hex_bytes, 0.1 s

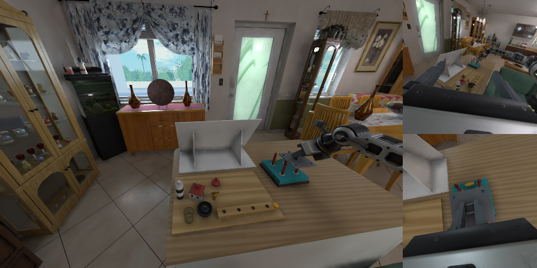R 420 345 481, -10 79 61, 99 0 16, 19. L -308 94 178, 82 7 57, 56 5 -82, 110. Base. Camera 493, 0 45 89, 100 0 0

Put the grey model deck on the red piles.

86D7FF8537FC7FC80AE82800800800800800800000800800800
